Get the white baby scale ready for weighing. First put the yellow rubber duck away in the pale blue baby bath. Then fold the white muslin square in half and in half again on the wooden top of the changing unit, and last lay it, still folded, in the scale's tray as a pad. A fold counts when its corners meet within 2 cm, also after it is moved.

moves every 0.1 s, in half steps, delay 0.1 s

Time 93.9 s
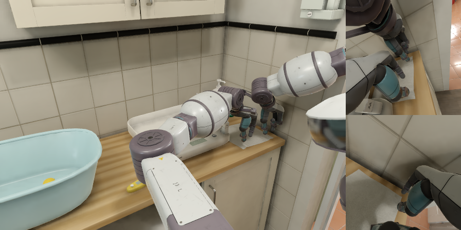C526 R610643500499600500587501549019t521530653i524586656m509554593e667534425 L580644487507600497434502425019t520470653i524414655m509446593e485594383

R498514495503500503500t500501500 L494514498501494498500t501500500i500500499
R498516495t500501500 L494514498501494498500i499501500
R498514495503500503500i499500499 L495516496500494500500
R498516495 L495516496500494500500
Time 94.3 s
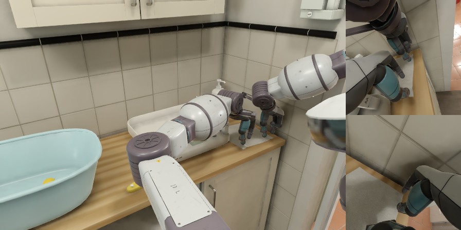C526 R610646499498600501587501549019t521530653i523586655m509554593e667535425 L579647487507600498437503422019t521470653i523414655m509446593e483595382

R498518495i499500500 L496520499e494500498
R498520499 L498520499t500499501e498504499
R500522500 L500522500500498500500
R500520500t500501500 L500520500
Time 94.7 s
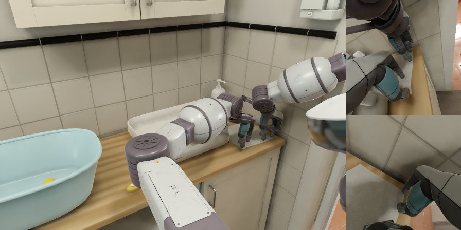C526 R609649499497600502587502549019t521530653i522586655m509554593e667537426 L579651486508600498439503421019t521469653i523414655m509446593e482596382

hold
hold
Ri500498499 Lt501501500
Ri500497499
